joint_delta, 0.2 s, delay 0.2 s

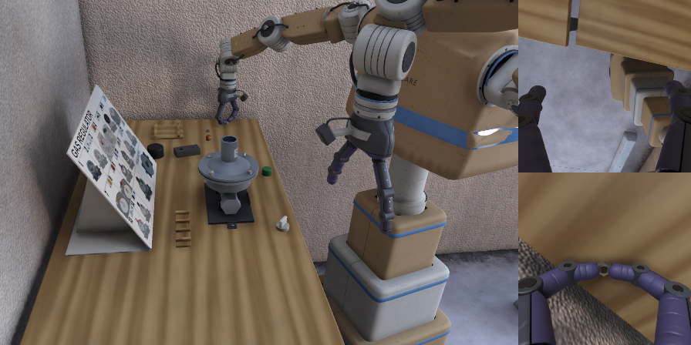R joints 62 64 -123 25 -41 42 44, 231 -731 -3, 0 0 -100, 86 51 0, 8, tips 0 -13 129, 0 12 130. L joints 137 31 -127 99 -75 36 -120, 398 293 321, 0 0 -100, 0 -100 0, 126, tips 0 75 146, 0 -74 147. Torso joints 548. Base. Camera 810 786 714, -38 -78 -49, -91 40 5

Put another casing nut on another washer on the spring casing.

R692575534661320342387492t500505498i500493497 L500501500501500500500500 B500500500
